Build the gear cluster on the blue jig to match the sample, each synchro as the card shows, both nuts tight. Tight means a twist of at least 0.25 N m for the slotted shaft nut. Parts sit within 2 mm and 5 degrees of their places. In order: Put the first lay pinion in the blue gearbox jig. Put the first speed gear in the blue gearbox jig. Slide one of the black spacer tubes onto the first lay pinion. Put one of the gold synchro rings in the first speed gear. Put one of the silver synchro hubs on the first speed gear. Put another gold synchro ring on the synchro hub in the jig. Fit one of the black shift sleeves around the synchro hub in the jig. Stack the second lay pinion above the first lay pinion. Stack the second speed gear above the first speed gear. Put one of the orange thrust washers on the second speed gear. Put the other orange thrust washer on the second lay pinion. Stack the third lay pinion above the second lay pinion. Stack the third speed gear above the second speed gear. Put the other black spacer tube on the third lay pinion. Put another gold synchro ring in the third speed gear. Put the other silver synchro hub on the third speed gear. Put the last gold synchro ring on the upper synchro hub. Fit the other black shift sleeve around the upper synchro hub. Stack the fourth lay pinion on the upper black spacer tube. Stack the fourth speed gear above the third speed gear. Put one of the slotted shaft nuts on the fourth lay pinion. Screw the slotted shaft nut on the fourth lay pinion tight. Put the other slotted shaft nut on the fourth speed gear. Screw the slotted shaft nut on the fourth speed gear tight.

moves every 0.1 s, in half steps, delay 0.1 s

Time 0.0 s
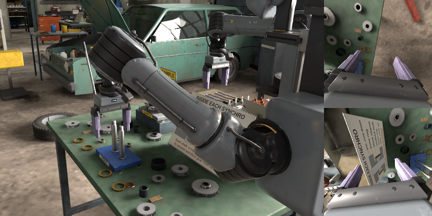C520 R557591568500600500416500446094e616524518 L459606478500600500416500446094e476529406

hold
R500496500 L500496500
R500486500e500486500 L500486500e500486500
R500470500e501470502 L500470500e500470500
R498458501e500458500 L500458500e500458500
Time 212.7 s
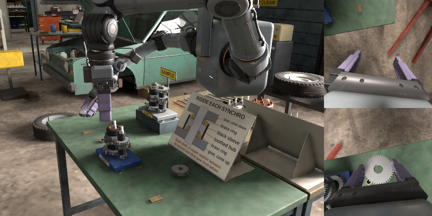C520 R404643623447577464444500583078e500559681 L461574438500600500522500402094e535497428

R564462414498460501500
R564464414497462499500
R564466414498462501500
R566470414498462501500
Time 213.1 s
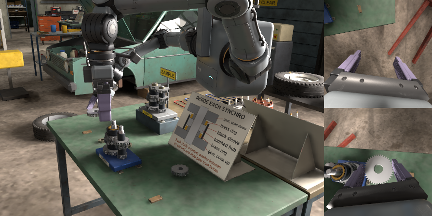C520 R419636604460577450422500563078e503557683 L461574438500600500522500402094e535497428

R571472414500460500500e485494493
R569476415500460500500e476494487
R569480415498462501500
R571486414497462499500
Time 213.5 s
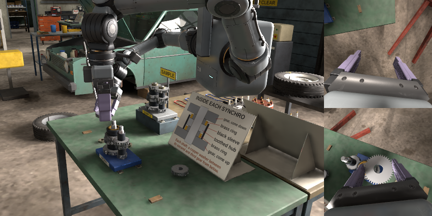C520 R434631586476577441407500538078e500556681 L461574438500600500522500402094e535497428

R571490416500462500500
R565492423500462500500
R558496432500464500500
R546498447498468501500
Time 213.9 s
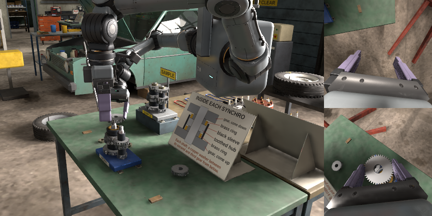C520 R450630568494577436400500510078e492558676 L461574438500600500522500402094e535497428

R534500464498476501500
R517502483500486500500
R505504496
R498502501
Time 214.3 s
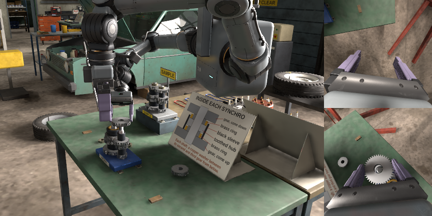C520 R456630561503577436400500494078e486559671 L461574438500600500522500402094e535497428

hold
hold
R498508501
R497518503
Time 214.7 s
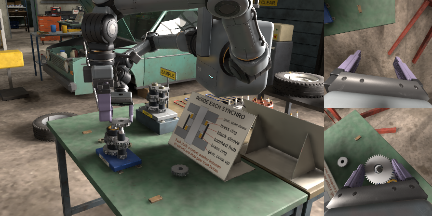C520 R456631561503577436400500494078e486560671 L461574438500600500522500402094e535497428

R499522503499500498500
R499520503e497502497
R498522501e497502497
R498524501e499508498
